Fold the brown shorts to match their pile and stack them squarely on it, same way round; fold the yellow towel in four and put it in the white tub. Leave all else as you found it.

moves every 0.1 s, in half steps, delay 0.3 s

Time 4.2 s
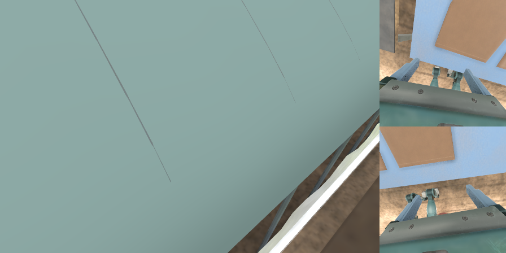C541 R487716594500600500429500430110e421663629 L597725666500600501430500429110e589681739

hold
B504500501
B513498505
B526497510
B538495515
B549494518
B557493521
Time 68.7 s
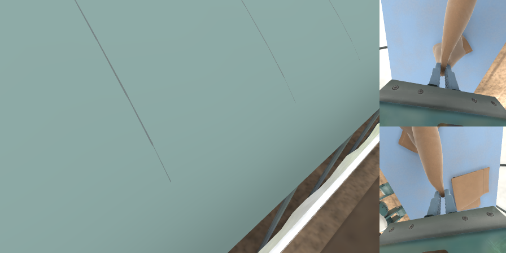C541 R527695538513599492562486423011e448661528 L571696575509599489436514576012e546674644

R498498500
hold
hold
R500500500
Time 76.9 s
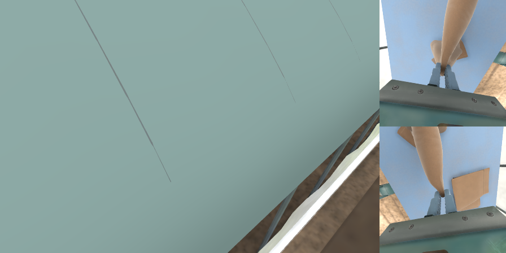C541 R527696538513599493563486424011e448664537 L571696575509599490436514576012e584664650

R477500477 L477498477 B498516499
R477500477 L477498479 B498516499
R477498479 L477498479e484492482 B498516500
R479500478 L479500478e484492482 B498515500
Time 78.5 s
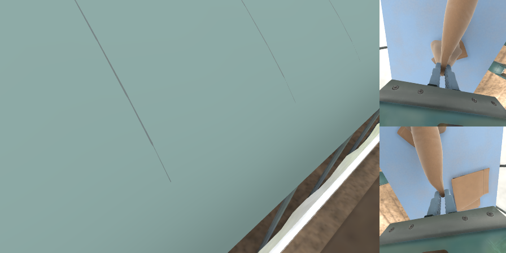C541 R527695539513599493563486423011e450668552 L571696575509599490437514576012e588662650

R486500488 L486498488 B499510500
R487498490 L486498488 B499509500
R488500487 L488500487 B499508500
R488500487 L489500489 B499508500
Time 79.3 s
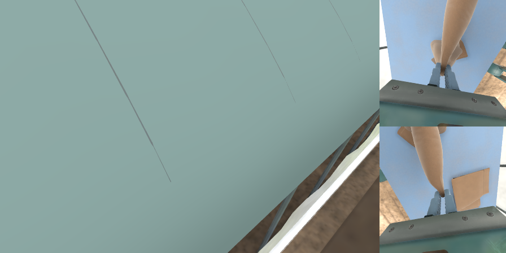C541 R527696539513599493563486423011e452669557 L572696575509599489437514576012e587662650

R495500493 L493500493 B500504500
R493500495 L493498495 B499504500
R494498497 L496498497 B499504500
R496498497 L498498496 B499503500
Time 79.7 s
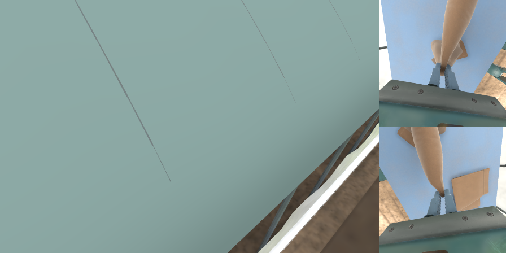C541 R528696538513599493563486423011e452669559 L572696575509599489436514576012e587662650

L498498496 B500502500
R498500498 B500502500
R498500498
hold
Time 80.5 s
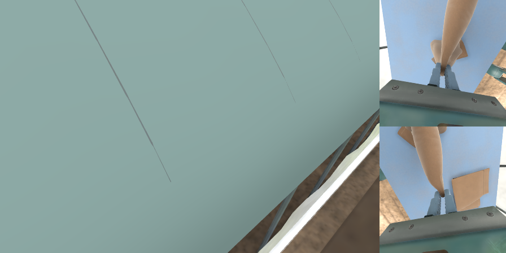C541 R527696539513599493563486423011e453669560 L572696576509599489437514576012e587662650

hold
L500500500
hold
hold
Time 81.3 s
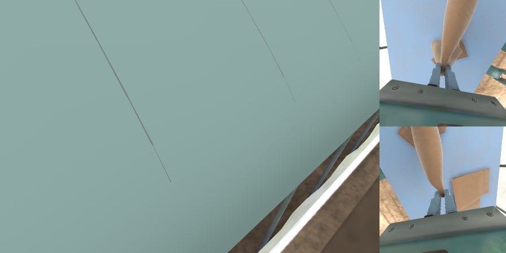C541 R527696539513599493563486423011e453669560 L572696575509599489437514576012e587662650

hold
hold
hold
hold
hold
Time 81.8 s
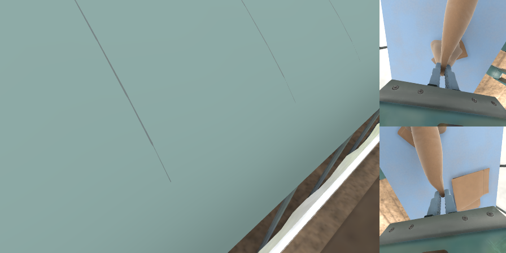C541 R527696539513599493563486423011e453669560 L572696575509599489437514576012e587663650

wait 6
R513500507 L513500507
R526502513498500502500 L528500513
R543504519 L545502521
R553506524498500502500 L553504526
R558508529496500502500 L558508529
R556512534496500502500 L556510532
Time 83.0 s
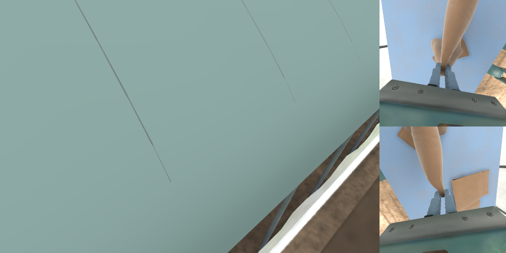C541 R532696541512599492563486424011e457669560 L577696578509599489437514576012e591663653

R553514536498500502500 L553512536e539506540
R549516538498500502500e544492511 L549514538e539506544
R545518543498500502500 L547518541e540510546
R544520545 L545522543
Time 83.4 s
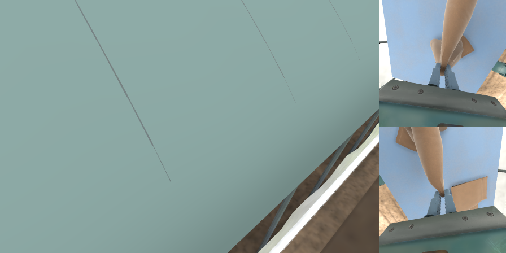C541 R544699548510599490563486424011e468668562 L589699585509599489437514576012e600665661

R541528543 L541526543
R537534542 L537530542
R531538541 L533538540
R525544537 L527544539
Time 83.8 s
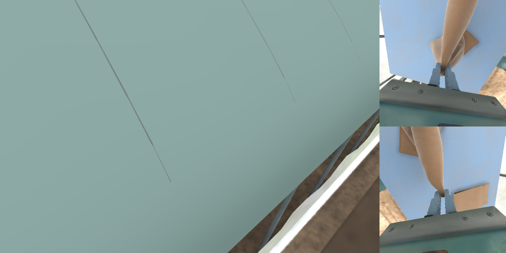C541 R554703557509599489563486424011e476667563 L598703594509599489437514576012e608668671

R511548539 L511546539
R497548541 L497546541e521518542
R485546542 L485546540e519518542
R479546543 L481546541500500500500e516518536
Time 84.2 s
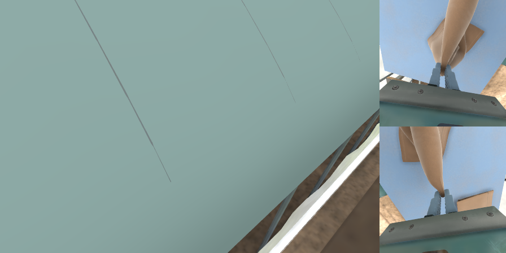C541 R559713566509599489563486424011e480671563 L603713603509599489437514576012e614674680

R477546543 L479546541
R477546541e487510493 L477544541500500500500
R475544541 L475544541
R475544541 L477544541
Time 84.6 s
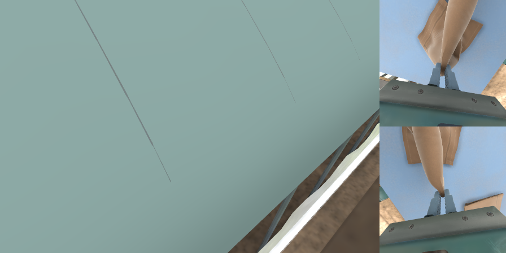C541 R555723575509599489563486424011e478675561 L600723612509599489437514576012e618678688

R474544539 L477546541
R474546539 L474546539
R474546539 L474546537
R474546539 L474546537
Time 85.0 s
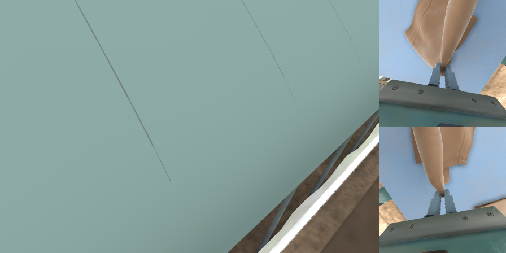C541 R550732584509599489563486424011e475678560 L594732621509599489437514576012e620682695

R472546538 L474546537
R472546538e500514498 L474546537e502512518
R472546538e506512501 L474546537
R472544540 L472546538
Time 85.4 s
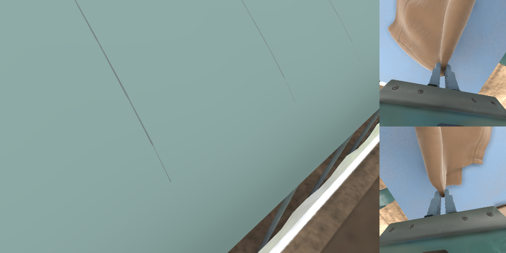C541 R544742592509599489563486424011e475682559 L588742629509599489437514576012e621687699

R470546538 L470548538
R470546536 L472546538
R474540533 L474540533
R477534529 L475536529
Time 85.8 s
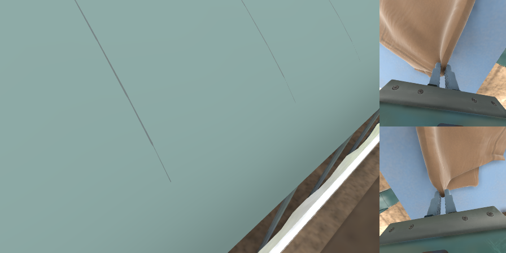C541 R538752600509599489563486424011e476686559 L582752637508599489437514576012e622690703

R483526522 L483528522
R488518516 L488518514500500498500
R493510509 L493510507
hold
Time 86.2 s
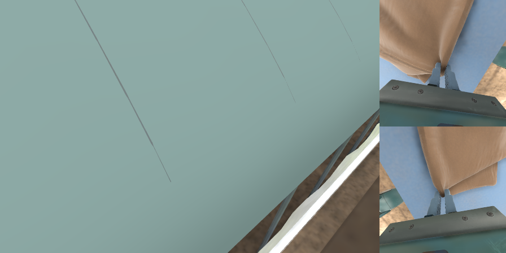C541 R533760606509599489563486424011e477690559 L577760643508599489437514576012e622694704

hold
hold
L500498500
hold
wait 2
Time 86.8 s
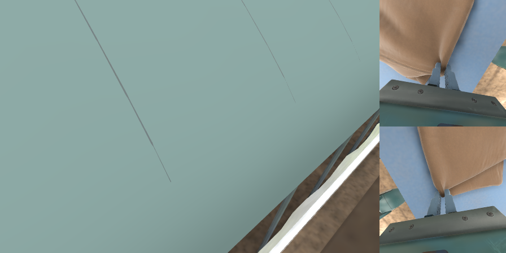C541 R532761608509599489563486424011e477691559 L576761644509599489437514576012e622695704

R500500500500500500539 L500500500500500500538
hold
hold
hold
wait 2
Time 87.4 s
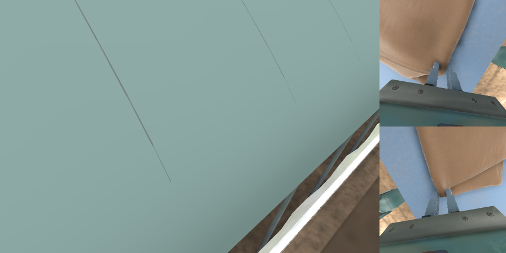C541 R532761607509599489563486424027e477691559 L576761644509599489437514576029e622695704

hold
hold
hold
hold
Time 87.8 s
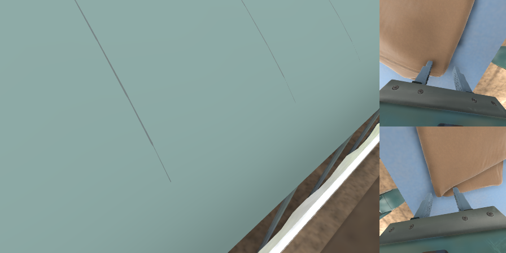C541 R532761608509599489563486424050e477691559 L576761644509599489437514576050e622695704

R498490500 L498492502
R495474505 L495474507
R495454505500504500500 L495454507500496502500
R498442502502508502500 L498442504502492502500
R507440495504516502500 L507440495502482504500
R516448484506528501500e497470504 L516448484503472506500
R525454473506534503500 L529452474503466506500
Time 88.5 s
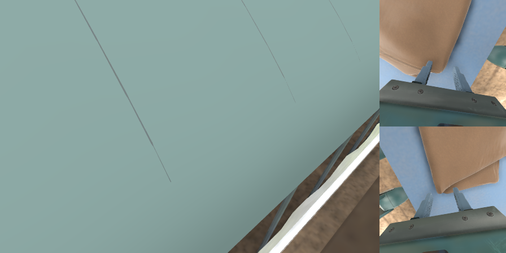C541 R531754608509599489562486423050e476686559 L576754645509599489435514575050e622691705

R536452462506536503500 L538450465503466508500e497474492
R545450456506534501500 L545448458503466508500e497474488
R549450452506534501500 L551450456505466505500e496476480
R550450448506534503500 L553452453505466505500
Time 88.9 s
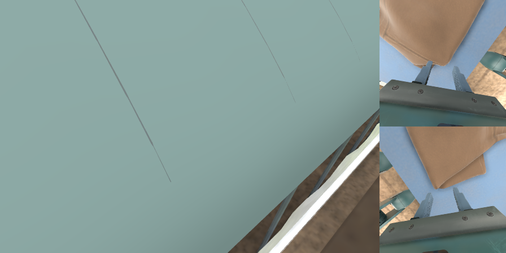C541 R535743604505600492545491411050e476681560 L580743641507600493421510560050e622686704

R550452448506534503500 L555452451503466506500
R548458450506534501500 L553456453503466506500
R545464454506534501500 L549464458503466506500
R543470457504536502500 L544472463503464506500
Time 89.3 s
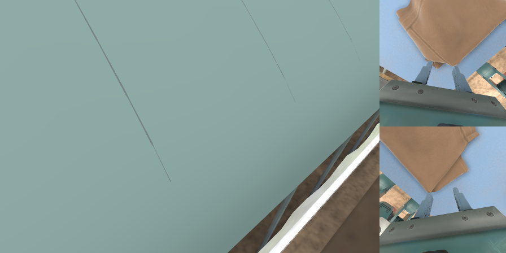C541 R546732593501600496521496402050e479677561 L591732631503600498408504538050e621682699

R540476461502536500500e526484513 L540478465500464502500
R536480465500536500500 L538480467500464500500
R536482467500536500500 L537480469500464498500
R537484469498536498500 L537482469500464500500
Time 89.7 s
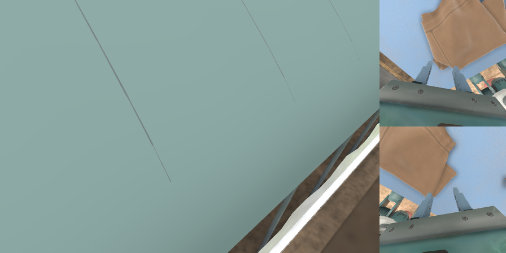C541 R555725584499600500494500400050e484675564 L602725622499600500401499513050e619679693

R537484469498536498500 L537486469500464500500e491488477
R535486472500536500500 L535488472498464500500e491486477
R535488474500536500500 L533488472498464500500
R533492476500534500500 L531490476500466500500
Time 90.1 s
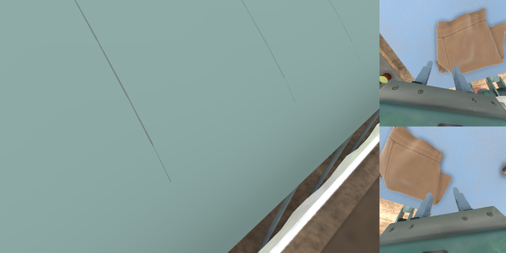C541 R563721577500600500468500405050e490673567 L610721615499600500401500486050e618677688

R530494478500530500500 L528494479500470498500
R522498483500524500500 L522496483500476498500
R517498490498518498500 L515498488500482500500
R509500493498510498500 L509500493500490500500
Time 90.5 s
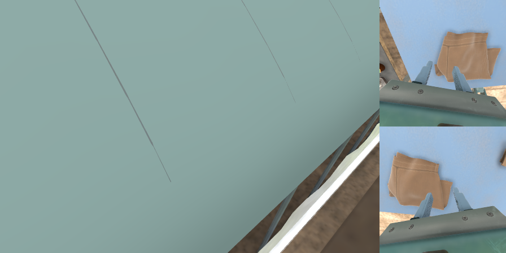C541 R571718571499600501445500417050e497673571 L617718610499600500408500461050e616676683

R504500498500504500500 L504500498500496500500
hold
L500500500
hold
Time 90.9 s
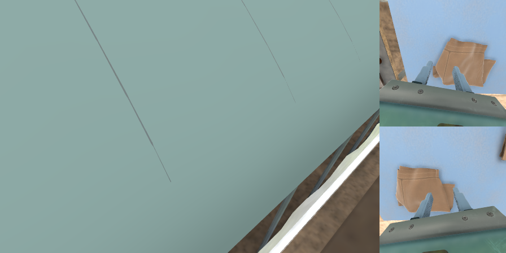C541 R574718569500600500436500424050e499673572 L620718607500600500413500451050e615676681

R493500495 L493506493500500500496
R482500488500498500500 L482514482500498500500
R465502480500496500500 L466526468500496500500
R451504474500494500500e451492474 L452538455500494500500
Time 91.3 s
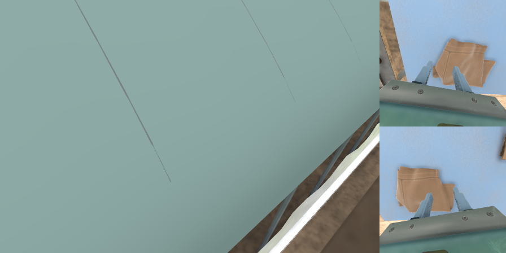C541 R573718569500600500435500424050e499673572 L620718607500600500413500450046e615676680

R444504468500494500500e442492473 L443544448500494500500
R442502467500492500500e438504471 L441546447500492500500
R442502467500492500500e438508473 L442548449500492500500
R440504467500492500500e441504477 L442548449498492500500
